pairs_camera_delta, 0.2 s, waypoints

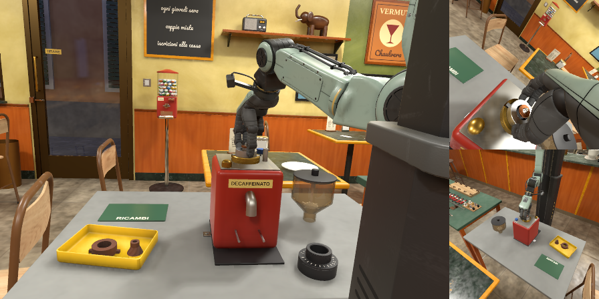R 59 -4 811, -5 98 21, -19 -21 96, 50, tips 19 22 149, 31 91 150, 7 91 150, -13 52 68. Camera 418, 5 -98 -21

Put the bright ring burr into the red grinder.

position x=+0 y=+1 z=+0 rotation rx=+0.1 ry=-2.0 rz=-0.4 grip=-14 thumb thumb_x=+1 thumb_y=+15 thumb_z=-2 index index_x=-1 index_y=-7 index_z=-1 middle middle_x=+0 middle_y=-6 middle_z=-1 ring ring_x=+0 ring_y=+0 ring_z=+0
